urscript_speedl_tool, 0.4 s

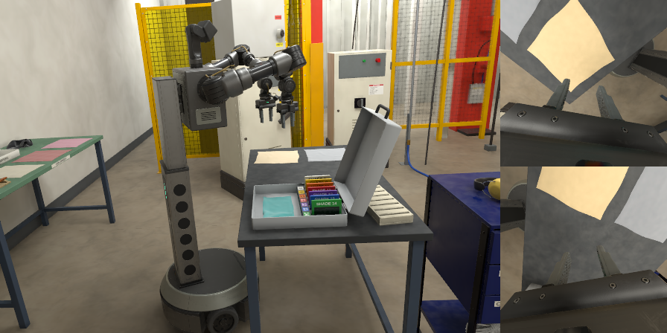R 176 430 2008, 0 100 0, 86 0 52, 48. L 68 431 2184, 0 100 0, -85 0 -52, 51. Base. Camera 662, -2 31 95, 100 6 0

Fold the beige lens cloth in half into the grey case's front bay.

speedl(in_tool([0.057, -0.007, 0.073, 0.00, 0.00, 0.34]), a=5) # right
rq_move(143) # right
speedl(in_tool([-0.036, -0.058, 0.072, 0.00, 0.00, 0.34]), a=5) # left
rq_move(144) # left
set_base([0.000, 0.000, 0.000])
